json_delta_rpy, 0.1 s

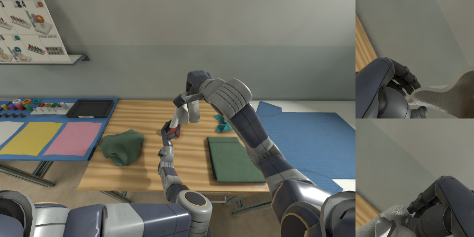R 517 -48 542, 48 13 -87, 84 22 49, 0, tips 22 36 125, 21 56 127, 5 45 125, -13 46 122, -28 49 110. L 551 9 298, 71 -65 26, -67 -74 0, 28, tips 15 -24 124, 21 -68 125, 4 -68 125, -13 -66 122, -28 -69 109. Base. Head 0 49. Camera 112 -1 847, 66 0 -75, 0 -100 0

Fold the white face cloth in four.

{"left": {"grip": 0.21, "thumb": {"thumb_x": 0.0, "thumb_y": -1.3, "thumb_z": 0.0}, "index": {"index_x": 0.0, "index_y": 1.6, "index_z": 0.0}, "middle": {"middle_x": 0.0, "middle_y": 1.5, "middle_z": 0.0}, "ring": {"ring_x": 0.0, "ring_y": 1.9, "ring_z": 0.0}, "little": {"little_x": 0.0, "little_y": 1.6, "little_z": 0.0}}}
